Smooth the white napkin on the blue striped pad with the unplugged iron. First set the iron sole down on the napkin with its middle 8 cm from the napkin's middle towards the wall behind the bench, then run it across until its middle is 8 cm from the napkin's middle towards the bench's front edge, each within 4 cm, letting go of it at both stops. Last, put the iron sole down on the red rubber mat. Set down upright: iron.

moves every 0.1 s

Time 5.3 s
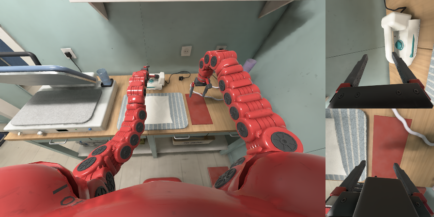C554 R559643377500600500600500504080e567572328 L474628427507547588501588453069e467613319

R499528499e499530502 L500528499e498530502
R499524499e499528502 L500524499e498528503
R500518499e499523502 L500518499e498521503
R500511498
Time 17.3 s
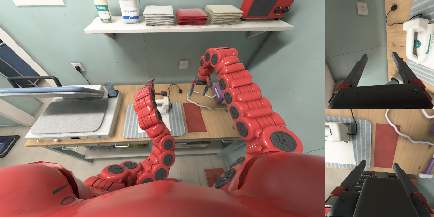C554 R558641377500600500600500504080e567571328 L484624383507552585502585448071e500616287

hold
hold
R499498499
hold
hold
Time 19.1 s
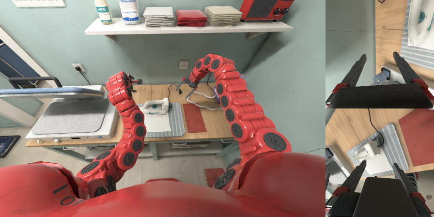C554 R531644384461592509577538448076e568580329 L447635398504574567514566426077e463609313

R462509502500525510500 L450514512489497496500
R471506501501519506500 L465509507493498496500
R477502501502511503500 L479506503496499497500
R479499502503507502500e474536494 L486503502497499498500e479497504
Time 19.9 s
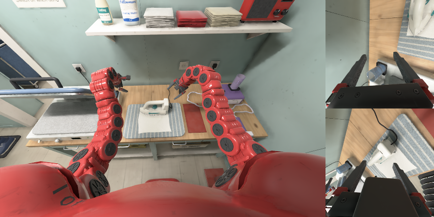C554 R515647386457587524554546429076e555597322 L431641403505582557520555419077e439605320

R479514498498519500500e438533490 L487500503498499499500
R466515497498523498500e420530486 L487502503497499499500
R457517494499528496500e406528479 L489502502
R452520490499530494500e404528475
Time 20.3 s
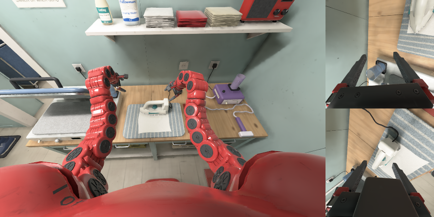C554 R509650387461587530539545420073e533606318 L427642405505583555522553418077e432602321

R450521487501531492500e407526470
R450521486502531491496
R457525491503527492500 L501499498
R468532501503520494500
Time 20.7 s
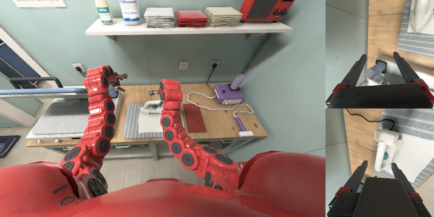C554 R492658384481590540511543410069e508613309 L426642405505584555522552418077e432601322

R480533508
R489530510502505498500 L502499499
R495520508
L502498499
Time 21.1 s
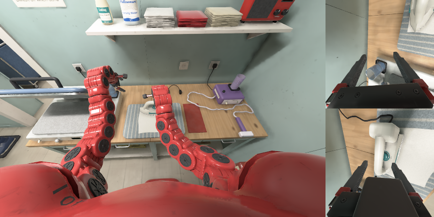C554 R487667386488589543504544410069e505618309 L426642405505584554522552418077e432602321

hold
R500500499
hold
hold
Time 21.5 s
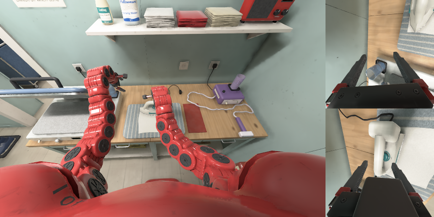C554 R486669387488589544504545411069e505619309 L426642405505584555522552418077e432602322

L501499499
R501499499
hold
R502498498 L502499498
L503499498
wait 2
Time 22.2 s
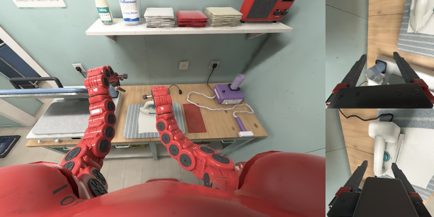C554 R487669387488589544504545411069e505619309 L426642405505584554522552418077e432602321

hold
L501498499
hold
R501499499500500500497
R500503502
R499509505
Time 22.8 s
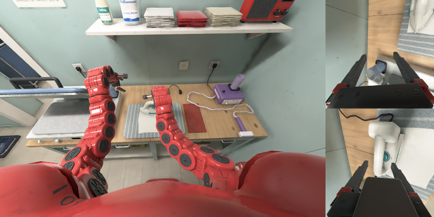C554 R486669387488589544504545411066e505619309 L426642405505584554522552418077e432602322

R498516510500500500496
R498522513501500500492
R497526515
R496526515501499500500
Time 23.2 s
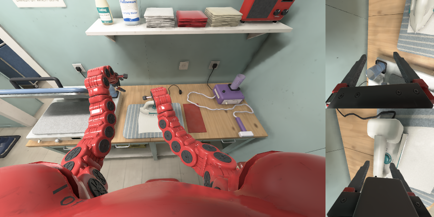C554 R485676391489589544504545411058e508621313 L426642405505584554522552418077e432602321

R498522513
R498516510
R500510505
R501503503501500501497
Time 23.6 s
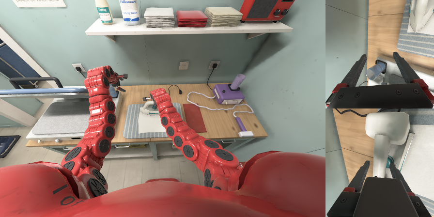C554 R485682394489589544505544411058e511621318 L426642405505584554522552418077e432602321

R501500500500500501497
R500499499500500501460
R500498499500500501460
R500498499500500500460
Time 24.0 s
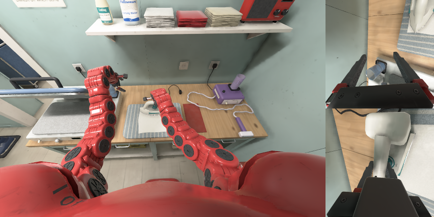C554 R485683395489589544504544411033e511622318 L426642405505584554522552418077e432602322

hold
hold
hold
hold
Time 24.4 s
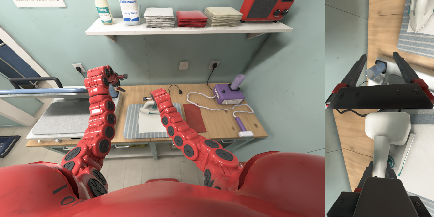C554 R484683395489589544504545411033e511622318 L426642405505584554522552418077e432602321

hold
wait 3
R500498495
R500498491
R501499482
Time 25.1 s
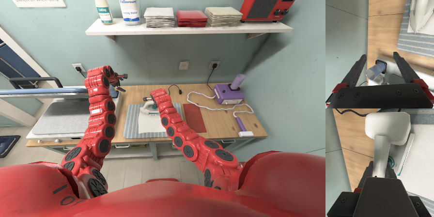C554 R484683394489589544505545411033e511622317 L426642405505584554522552418077e432602321

R501499474500500500500
R502499466
R503499459
R503499455
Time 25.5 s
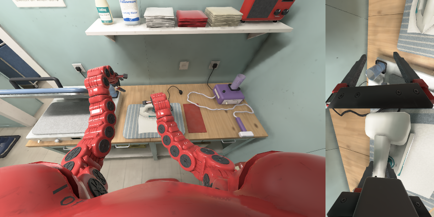C554 R484683385488589544505545411033e505627306 L426642405505584554522552418077e432602321

R504499454
R504499453
R504500453500501500500
R504499453
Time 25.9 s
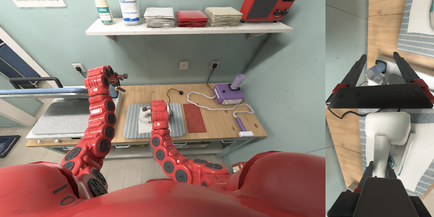C554 R485683373488589544505545411033e498630292 L426642405505584554522552418077e432602321

R504499453
R503499456
R503500461500501499500
R503499469
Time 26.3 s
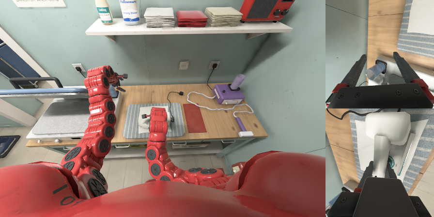C554 R486683358488589544504545411033e493631279 L426642405505584554522552418077e432602321

R502500477
R502500485
R502500491
hold
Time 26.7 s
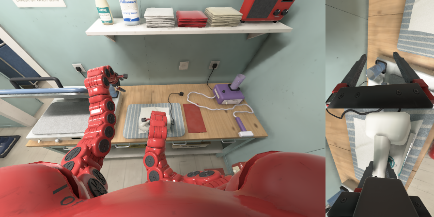C554 R486683353489589544504545411033e492631274 L426642405505584554522552418077e432602322

hold
hold
hold
R501500498500500500531
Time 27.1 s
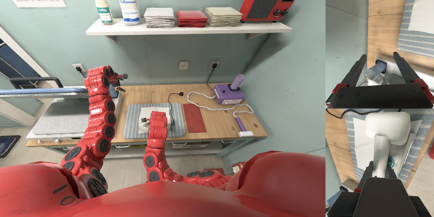C554 R487683353489589544504545411033e492631274 L426642405505584554522552418077e432602322

hold
hold
hold
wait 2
R501495498
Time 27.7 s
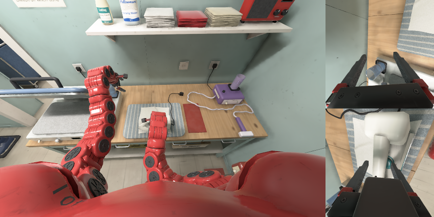C554 R487683353489589544504545411064e492632274 L426642405505584554522552418077e432602322

R502490495
R502483492500501498504
R502477489500503494500
R500475488500505489500
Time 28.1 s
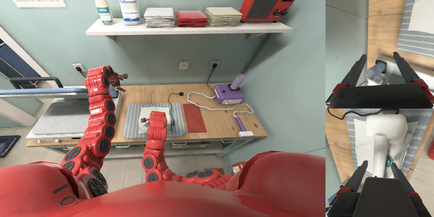C554 R487679351491589544504544410068e490630272 L426642405505584554522552418077e432602322

R498476489499508484500
R497479490499509482500e476490501
R498482493499509482500e477490503
R499485494499507485500e481491503
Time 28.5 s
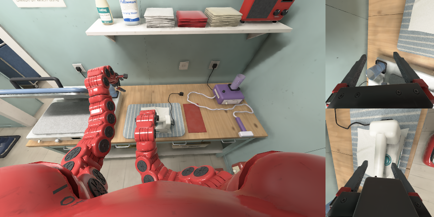C554 R486673348510590543504543410068e483627271 L426642405505584554522552418077e432602322

R500488495500506489500e487492504
R501492496500504493500
hold
hold
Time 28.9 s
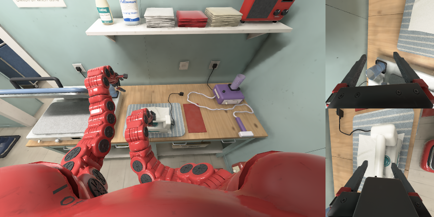C554 R486670347521588542504542409068e480625272 L426642405505584554522552418077e432602322

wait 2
R501498499500500500500
hold
R502502501500500500497
R503509504
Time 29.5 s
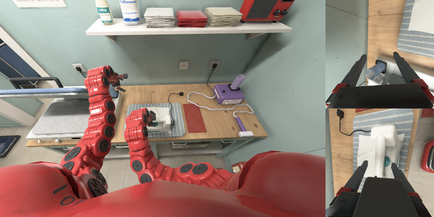C554 R486670347522588542504542409065e480625272 L426642405505584554522552418077e432602322

R506518509500500500491
R508526513500499500500
R509529515
R509528513
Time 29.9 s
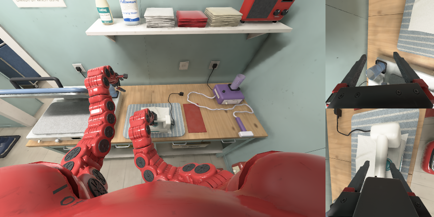C554 R488678351522588542504542409059e483629275 L426642405505584554522552418077e432602322

R507521509
hold
R503505501500500500497
hold
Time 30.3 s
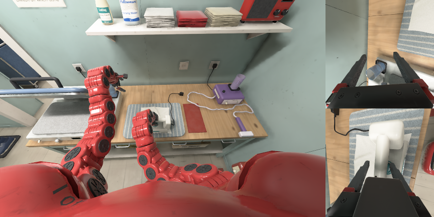C554 R489682353522588542504542409059e485632277 L426642405505584554522552418077e432602322

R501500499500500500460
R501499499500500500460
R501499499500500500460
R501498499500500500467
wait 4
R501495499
